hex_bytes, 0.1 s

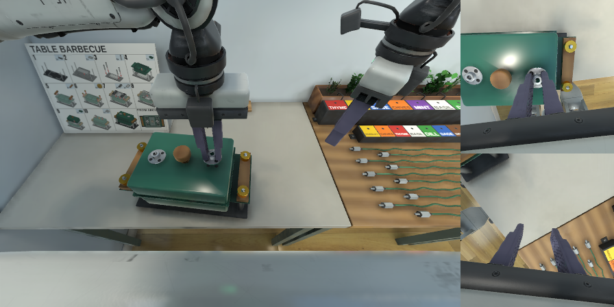R 249 281 259, 0 100 0, 64 0 77, 52. L -40 289 204, 0 100 0, 100 0 1, 16. Base. Head 0 55. Camera 1294, 0 82 57, 100 0 0

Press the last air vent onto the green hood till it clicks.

800800800800800800986807803843800800800FFC800800800800800
